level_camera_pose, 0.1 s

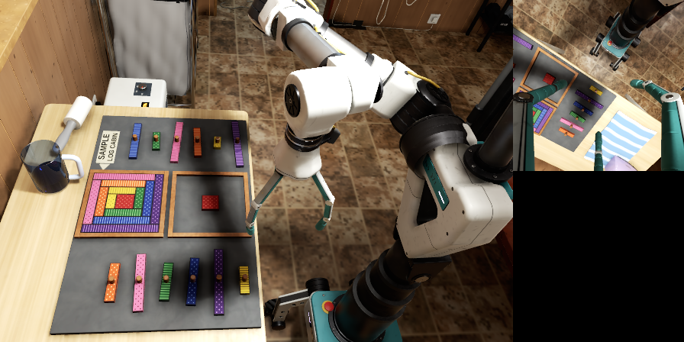R 126 665 455, 0 100 -1, 14 -1 -99, 141, tips 0 -77 200, 67 39 200, -67 39 200. Base. Camera 953, 9 77 64, 99 -11 0
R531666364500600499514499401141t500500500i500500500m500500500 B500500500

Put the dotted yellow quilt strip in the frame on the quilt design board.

R525676385500600500523500403123t500511500i491494500m509494500
